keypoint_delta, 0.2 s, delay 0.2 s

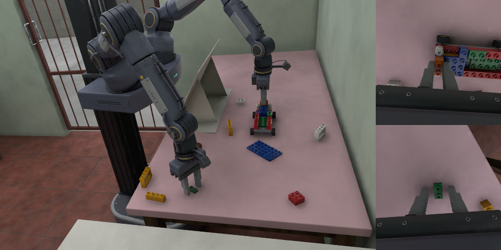R -76 663 752, 0 100 0, -75 0 -67, 38. L 232 599 1157, 0 100 0, -25 0 -97, 15. Base. Camera 1417, -7 50 86, 99 14 0

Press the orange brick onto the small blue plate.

R500500500472500475528501525 L500500499496499486503499515 B500500500
